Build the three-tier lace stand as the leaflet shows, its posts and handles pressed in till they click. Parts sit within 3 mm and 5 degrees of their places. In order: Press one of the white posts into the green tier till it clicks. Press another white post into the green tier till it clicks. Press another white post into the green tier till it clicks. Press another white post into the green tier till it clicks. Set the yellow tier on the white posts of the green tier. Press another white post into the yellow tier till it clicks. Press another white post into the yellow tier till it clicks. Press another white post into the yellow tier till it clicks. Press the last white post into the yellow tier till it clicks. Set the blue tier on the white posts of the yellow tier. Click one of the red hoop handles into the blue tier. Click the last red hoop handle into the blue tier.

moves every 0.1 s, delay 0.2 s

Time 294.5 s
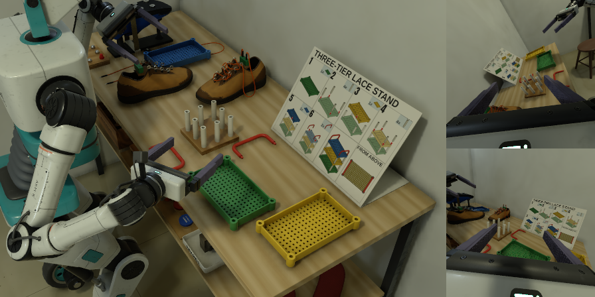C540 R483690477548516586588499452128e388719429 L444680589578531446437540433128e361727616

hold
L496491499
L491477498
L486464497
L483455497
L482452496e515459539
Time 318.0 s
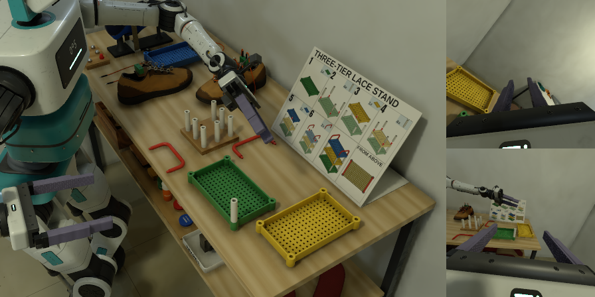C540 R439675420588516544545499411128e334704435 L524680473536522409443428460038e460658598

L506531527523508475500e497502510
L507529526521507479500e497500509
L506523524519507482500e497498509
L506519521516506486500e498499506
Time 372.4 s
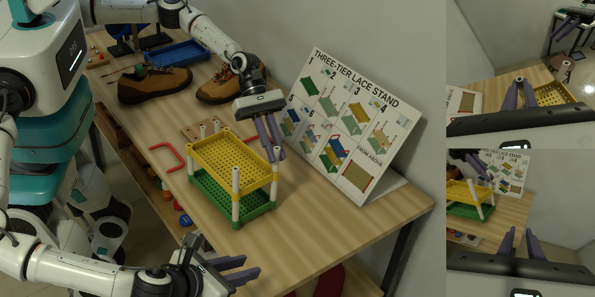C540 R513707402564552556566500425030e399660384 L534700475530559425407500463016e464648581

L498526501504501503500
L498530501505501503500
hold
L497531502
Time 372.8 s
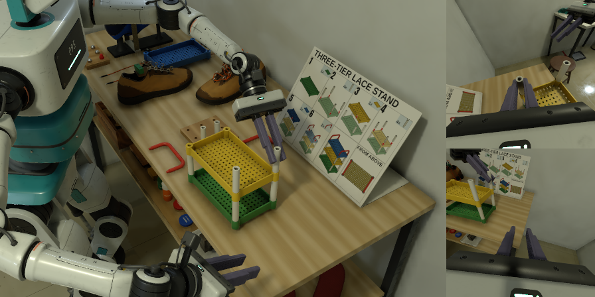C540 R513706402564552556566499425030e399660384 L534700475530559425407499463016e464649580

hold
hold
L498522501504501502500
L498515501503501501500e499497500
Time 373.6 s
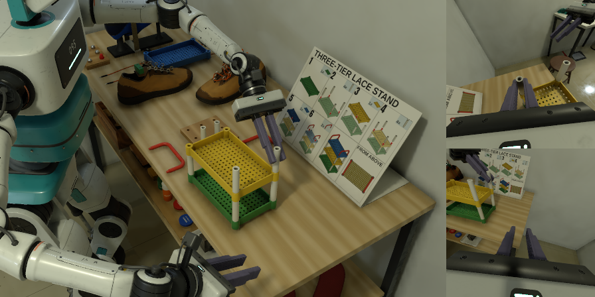C540 R513707402564552556566500425030e399660384 L534700475530558425407500463016e464647581

hold
hold
hold
hold
hold
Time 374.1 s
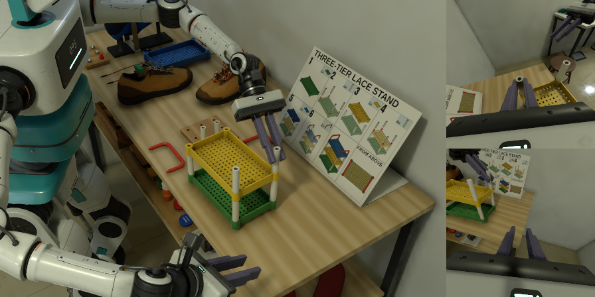C540 R513707402564552556566500425030e399660384 L534700475530558425407500463016e464647581

hold
hold
hold
hold
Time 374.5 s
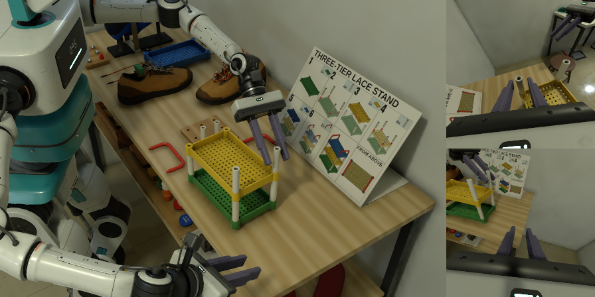C540 R513707402564553556566500425030e399660384 L533701475530559425407500463039e464647581

L499485502
L498470505
L495466512
L489473520500501501500
L484491531500502501500
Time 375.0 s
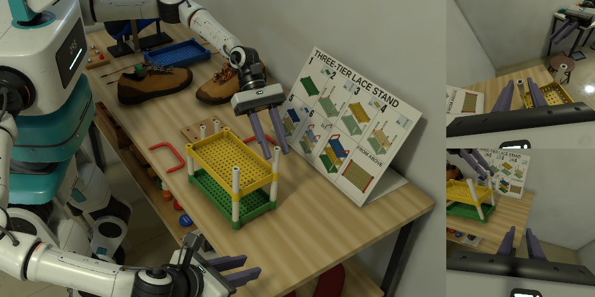C540 R513707402564552556566500425030e399660384 L533692477530559425407500463039e463640585

L480509540501503500500
L478517543501504500500
L477517543
L478518543500503501500
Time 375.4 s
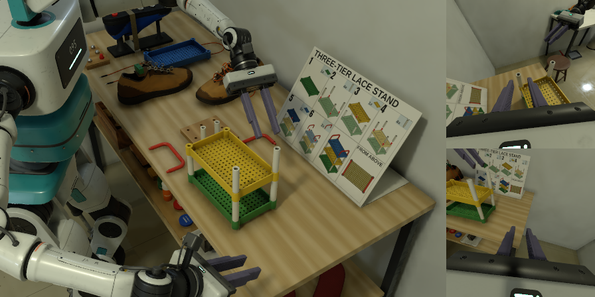C540 R513707402564552556566500425030e399660384 L527689489528560425406500465039e461637598

L478518544501504501500
L478518544501504501500
L478517543501503501500e476509536
L477518543501503501500e475509533
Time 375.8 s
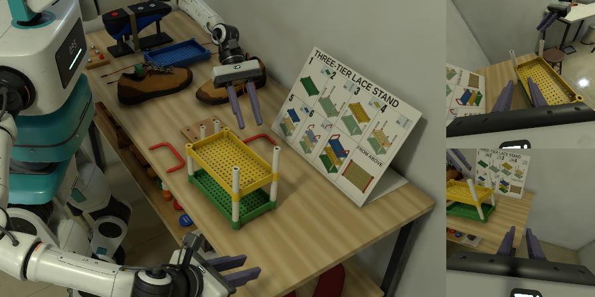C540 R513707402564552556566500425030e399660384 L516698511524560424405500470039e451643621

L478518543501503500500e473511531
L478518543501503501500e472510529
L478517543501503501500
L478518543501503501500
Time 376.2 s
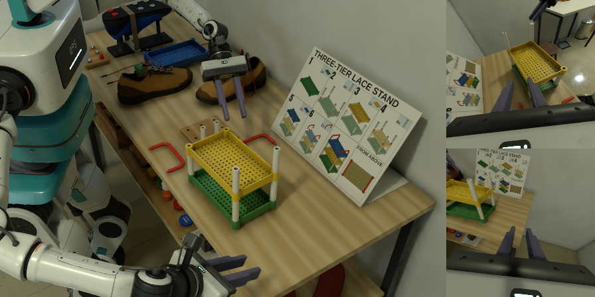C540 R513707402564552556566500425030e399660384 L506706530521561424404501474039e439647635

L478518543501503501500
L479521540501503500500
L482523533501503500500
L490523513
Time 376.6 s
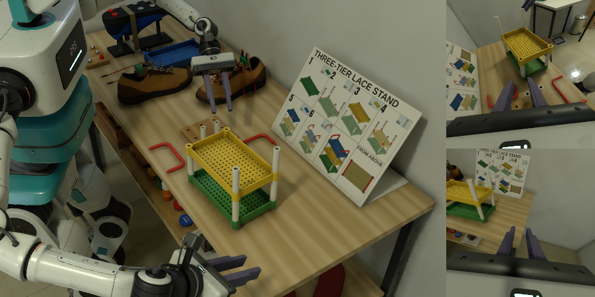C540 R513707402564552556566500425030e399660384 L496714550518563424403500478039e425651645

L499521495500501501500
L501513491
hold
hold
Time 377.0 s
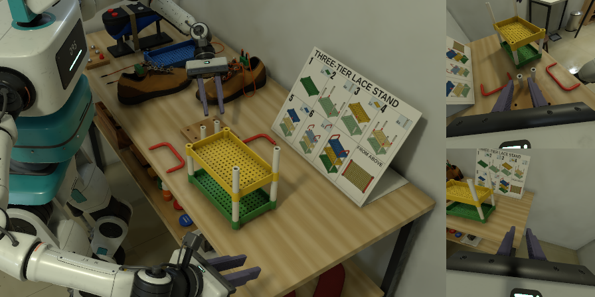C540 R513707402564553556566500425030e399660384 L493723554515563424402500480039e425654645

hold
L503511491
L505521482
L505521481
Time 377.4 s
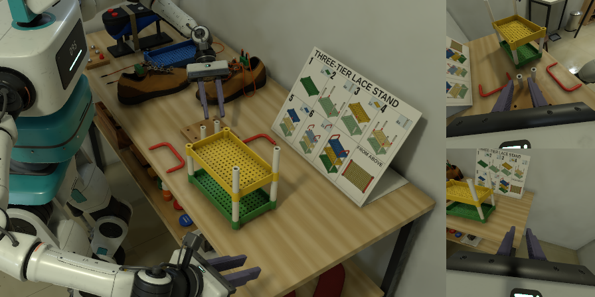C540 R513707402564553556566500425030e399660384 L493723553515563424402500480039e426655644

L504516486
L501509492
hold
hold
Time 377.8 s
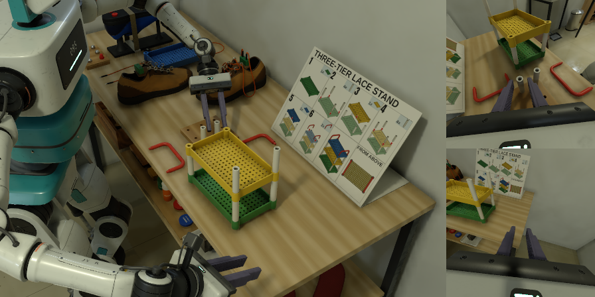C540 R513707402564553556566500425030e399660384 L495731546515563424402499480039e431659641

L500500500500500499462
hold
hold
hold
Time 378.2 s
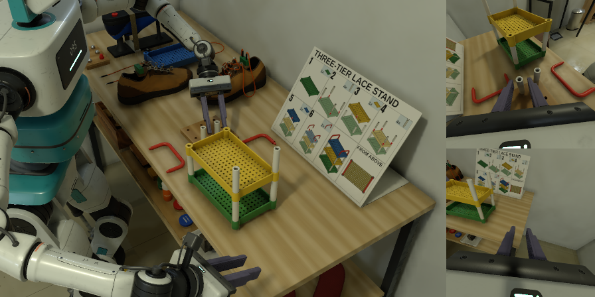C540 R513707402564553556566500425030e399660384 L495732545516563424402500480039e431659640

hold
hold
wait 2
L500490500
L500479499e499485503
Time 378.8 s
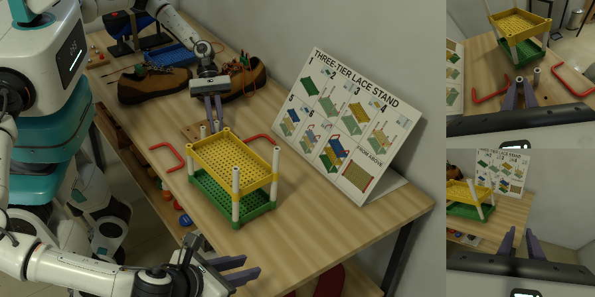C540 R513707402564553556566500425030e399660384 L495732545516563424402501480016e431659640

L499470494e501480502
L497465488e500482502
L492466477500500501500
L487469467
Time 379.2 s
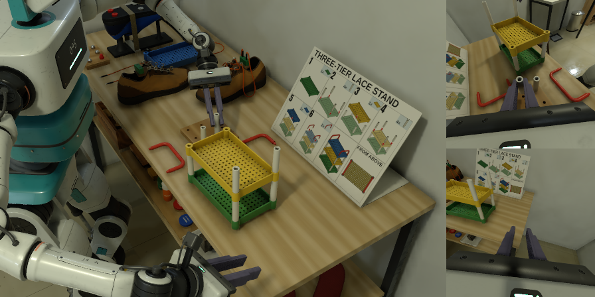C540 R513707402564552556566500425030e399660384 L494720543516563424402501480016e431652642

L484472463
L484472463
L484473463
L483473462e517472482
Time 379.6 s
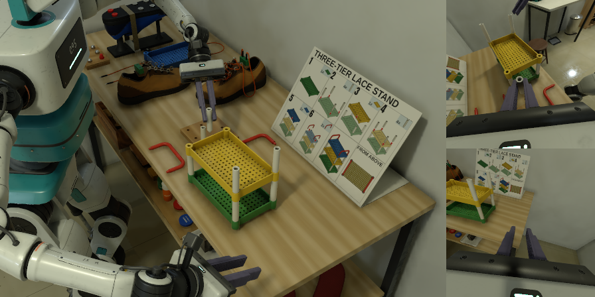C540 R513707402564553556566500425030e399660384 L488707528516563424402500480016e436644638

L483473462e517468479
L483474463e516468476
L484479464e515469474
L486486467e514472472
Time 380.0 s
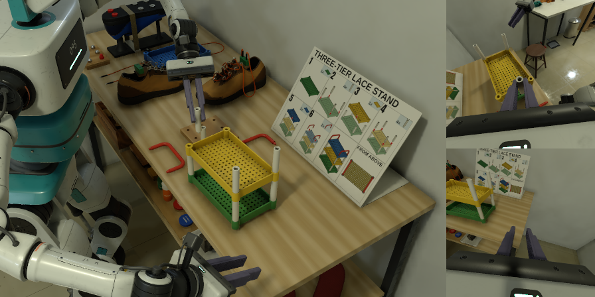C540 R513707402564553556566500425030e399660384 L481695511515563424402500480016e443631629

L491501479e511486478
L496515492e507497489
L499513499e504503496
Le501502499
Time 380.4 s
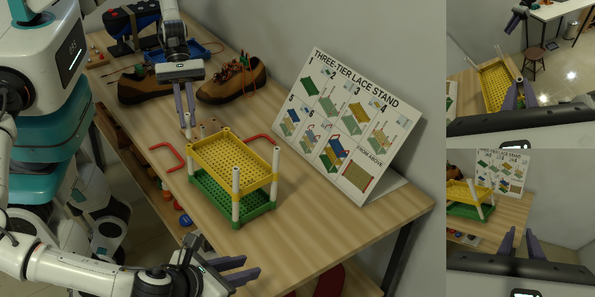C540 R513707402564553556566500425030e399660384 L476695502515563424402500480016e448623620

hold
hold
L501504501
L501508502
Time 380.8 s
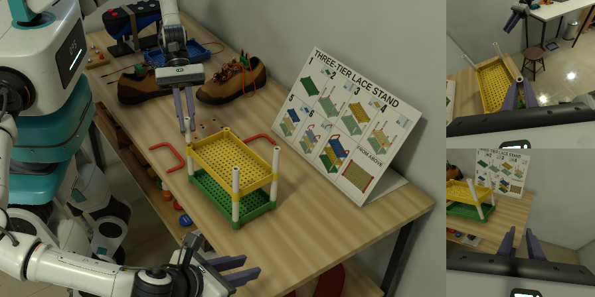C540 R513707402564553556566500425030e399660384 L476696502515563424402500480016e448624620

L500509501e502505499
L500509500e503508499
L500511501502500500500e503509500
L501512501e503509500
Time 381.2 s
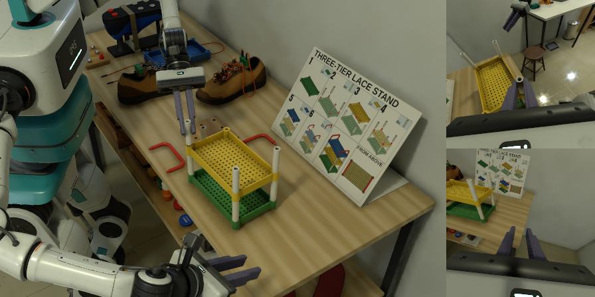C540 R513707402564552556566500425030e399660384 L476700502515563424402500480016e449626620

L500515502503499501500e504507497
L500520502e505506495
L501520502504500502500e505505494
Le504504496
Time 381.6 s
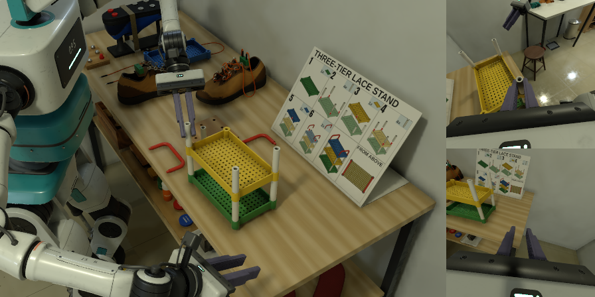C540 R513707402564552556566500425030e399660384 L476700502516562423402500480016e449628620

hold
hold
L500516502504500501500
L501508502502500500500
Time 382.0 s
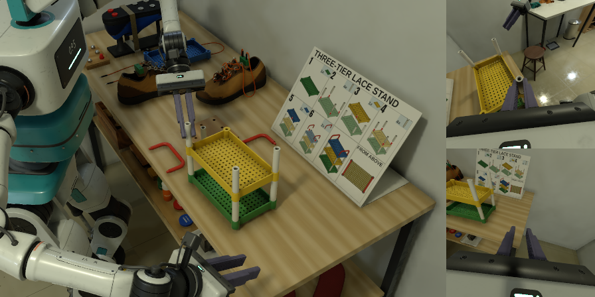C540 R513707402564552556566500425030e399660384 L476701502515563424402500480012e450629620

L501499501500500500527
L501497501
L501496500
hold
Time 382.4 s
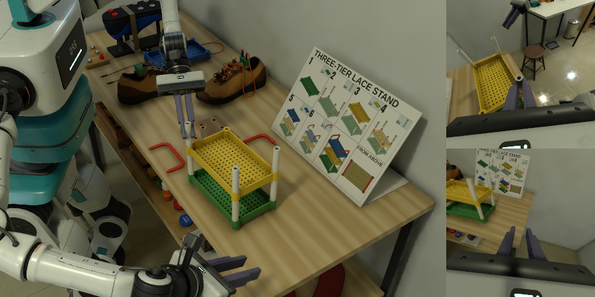C540 R513707402564553556566500425030e399660384 L476702502515563424402499480010e449629620

hold
hold
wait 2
L500485502
L499471505
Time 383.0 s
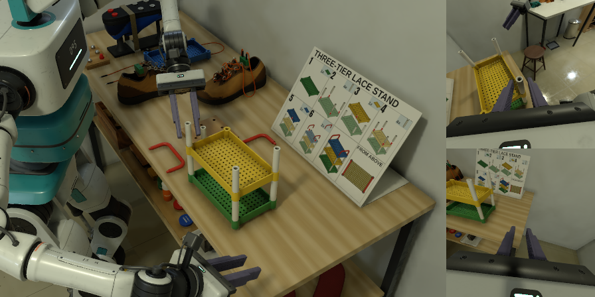C540 R513707402564553556566500425030e399660384 L476701502516563424402500480038e449629620

L499468511
L499475517500502500500
L503496528500503500500
L505518537500504500500
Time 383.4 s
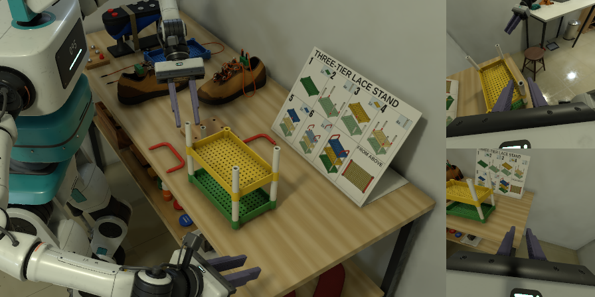C540 R513707402564552556566500425030e399660384 L476690506516563424402500480038e443627627

L506527541500505500500
L506528541500505500500
L507528541500504500500
L507529541500504500500
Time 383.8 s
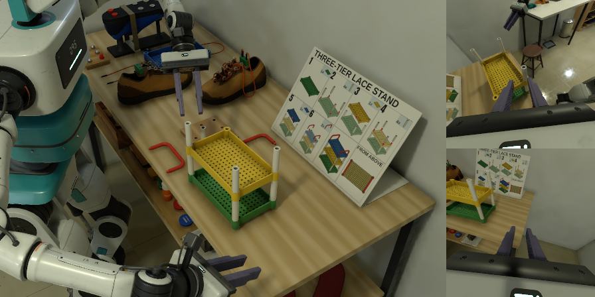C540 R513707402564552556566500425030e399660384 L479696522511563423401500486038e434640639

L507529541500505500500
L506529540500505500500e487512508
L506530536501504500500
L505531528501504500500
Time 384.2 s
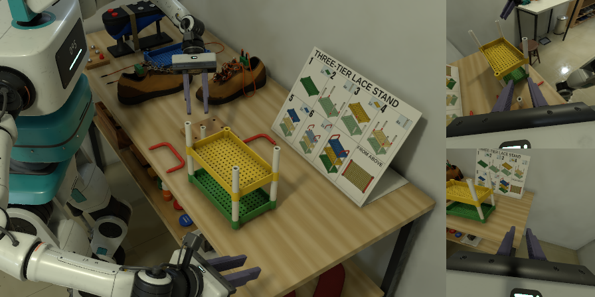C540 R513707402564552556566500425030e399660384 L482709540506563422400500493038e426649645

L503528510
L502521494
L501511491
hold
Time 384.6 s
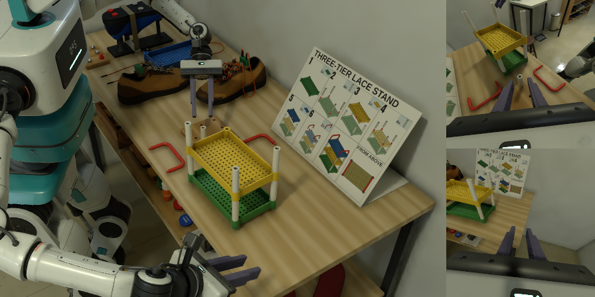C540 R513707402564553556566500425030e399660384 L483721548502563422400500497038e427653644

L500500500
hold
L500502498
L500510490500501499500
